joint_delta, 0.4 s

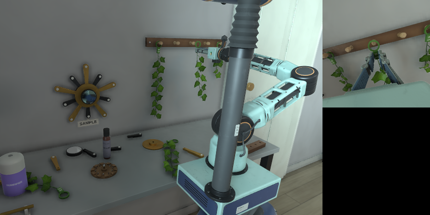R joints 99 69 101 101 -110 8 -137, 642 -326 504, 100 1 -1, 1 -100 1, 16. Torso joints 392. Base. Camera -498 604 635, 81 -49 -32, -50 -86 5

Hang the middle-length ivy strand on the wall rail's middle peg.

R489511511494486519509496 B500500500
